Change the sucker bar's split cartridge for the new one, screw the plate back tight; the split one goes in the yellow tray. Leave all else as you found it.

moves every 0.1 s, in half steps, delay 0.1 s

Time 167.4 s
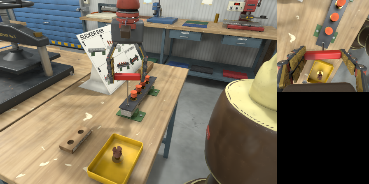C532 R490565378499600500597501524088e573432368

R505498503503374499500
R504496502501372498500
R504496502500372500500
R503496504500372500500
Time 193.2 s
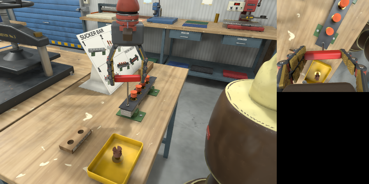C532 R490567378500600500600500509088e572432368

R504500502
R502504501
R502506501
R504506502
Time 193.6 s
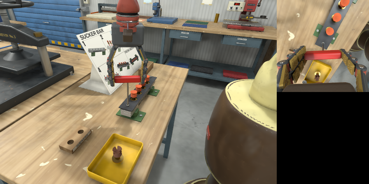C532 R490567378500600500600500509088e571432368

hold
hold
hold
R502502501500536500500
R502502501500572500500
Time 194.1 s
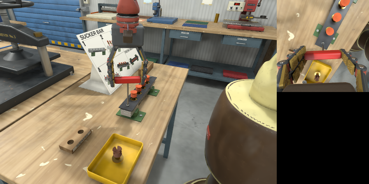C532 R490568378500600500600500508088e571433368

R502502501500594500500
R504502502501598503500
R504502502501600503500
R504502502500594500500
